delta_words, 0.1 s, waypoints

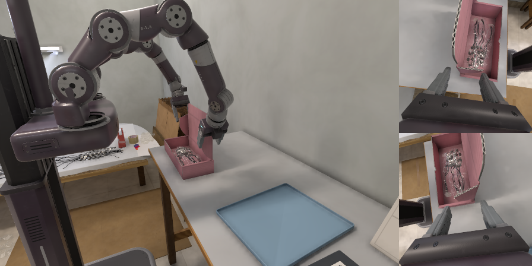R 26 340 829, -17 84 51, 94 -2 35, 68. L -94 340 1182, 23 85 -48, -93 6 -36, 68. Base. Camera 503, -1 34 94, 100 3 0

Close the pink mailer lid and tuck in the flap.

R right 5 up 2 near 14 tipnear 1 L left 5 up 3 away 13 tipaway 0 B500501500
